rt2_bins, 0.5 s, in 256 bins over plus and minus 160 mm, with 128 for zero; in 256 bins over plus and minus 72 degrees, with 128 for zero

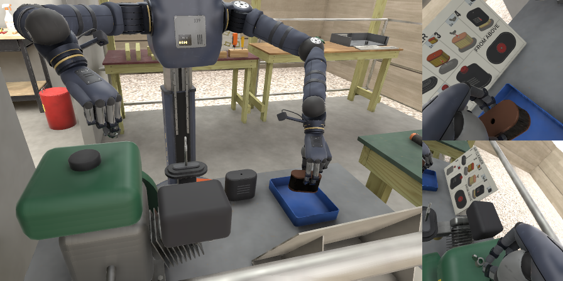R 644 -343 368, 0 0 -100, 79 61 0, 0, tips 16 38 124, 17 52 125, 7 45 64, -10 43 57, -21 42 52. L 643 220 114, 1 1 -100, -92 40 0, 37, tips 15 -20 124, 24 -72 125, 6 -72 125, -10 -43 56, -22 -42 51. Base. Camera 1202 -332 633, -82 32 -48, 36 93 2

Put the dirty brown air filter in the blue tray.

0 128 128 128 128 128 128 255 128 128 128 128 128 128 128 128 128 128 128 128 128 128 128 128 127 82 128 128 128 197 128 128 128 128 128 128 128 128 128 128 128 128 128 128 128 128 128 128
